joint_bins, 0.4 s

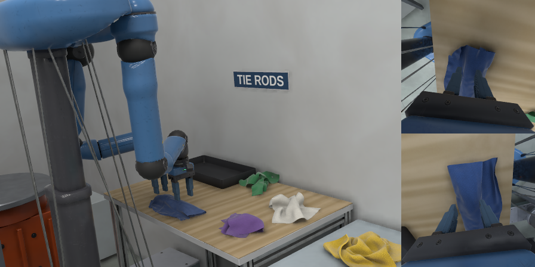R joints -40 -5 102 0 -97 -49, 329 -7 923, 0 0 -100, -100 1 0, 51. L joints -20 -19 114 4 -94 -71, 304 118 925, 0 -7 -100, 100 -3 0, 31. Torso joints 845. Base. Camera -632 -1452 1544, 58 78 -22, 79 -61 -9

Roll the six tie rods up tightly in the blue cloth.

128 128 117 128 139 127 234 96 114 124 117 143 161 83 128 128 128 128
